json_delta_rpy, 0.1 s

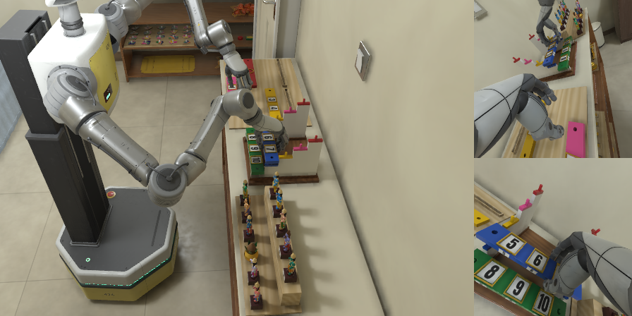R 689 -119 110, 0 4 -100, 99 12 1, 39, tips 14 23 134, 25 78 135, 7 79 135, -11 78 131. L 561 214 115, 5 4 -100, -66 75 0, 55, tips 13 -15 134, 25 -86 135, 7 -86 135, -11 -87 131. Base. Camera 605 -1189 1045, -2 73 -68, 100 4 1

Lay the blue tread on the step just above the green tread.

{"right": {"position": {"x": 0.1, "y": 0.3, "z": -4.4}, "grip": 0.24}}
